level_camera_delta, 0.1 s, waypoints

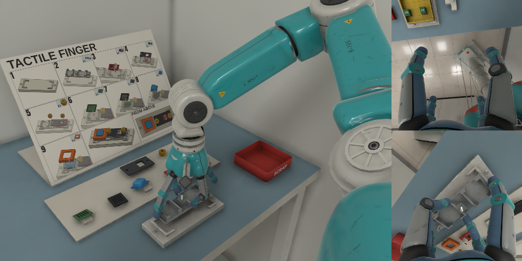R 1 484 548, 0 100 0, -68 0 73, 33, tips 0 -23 122, 76 0 122, 0 24 123, -82 0 119. L -193 276 114, 0 100 0, 14 0 99, 126, tips 0 73 123, 73 0 123, 0 -73 123, -73 0 123. Camera 536, 2 51 86, 100 -4 0

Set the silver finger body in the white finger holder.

R501502499500500500486t500516493i500500500m500477489r500500500 L500500499500500500500
